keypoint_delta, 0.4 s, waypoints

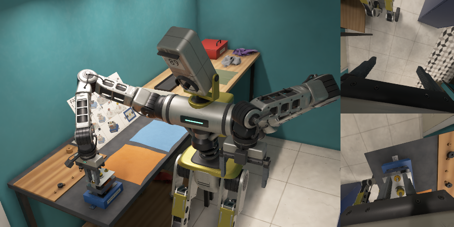R -368 852 1055, 0 100 0, -88 0 48, 30. L 171 635 763, 0 100 0, 89 0 -46, 110. Base. Camera 970, -3 47 88, 100 7 0

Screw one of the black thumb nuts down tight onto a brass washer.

R495474503502499502499499496 L500500500
